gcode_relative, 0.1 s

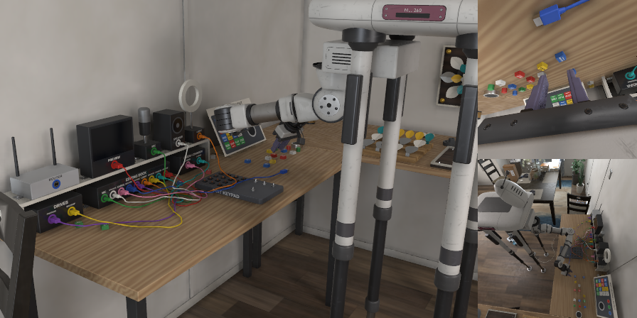R 624 -362 91, 55 -16 -82, 28 96 0, 34. Base. Camera -345 1354 665, 53 -79 -30, -83 -56 1

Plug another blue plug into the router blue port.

G91 G1 X-3.0 Y1.7 Z3.7 A0.0 B-0.1 C-6.0 S33.6
